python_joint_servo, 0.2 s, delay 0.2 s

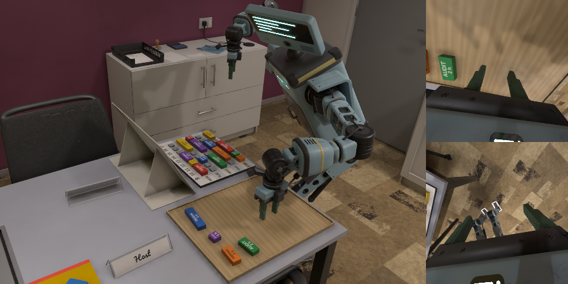R joints 33 125 10 136 123 -73 64, 335 -332 229, 0 1 -100, -35 -94 -1, 110. L joints 102 88 -76 86 90 -85 -65, 419 622 70, -1 0 -100, -89 -45 1, 48. Torso joints 335. Base. Camera 839 1611 945, -18 -85 -50, -98 19 4
right.servo_j([0.578, 2.183, 0.178, 2.370, 2.154, -1.266, 1.111])
right.gripper.move(0.110)
left.servo_j([1.778, 1.536, -1.323, 1.509, 1.567, -1.480, -1.129])
left.gripper.move(0.048)
torso.move(0.335)
base.move(0.000, 0.000, 0.000)

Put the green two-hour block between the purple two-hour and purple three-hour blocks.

left.servo_j([1.750, 1.522, -1.328, 1.403, 1.571, -1.444, -1.221])
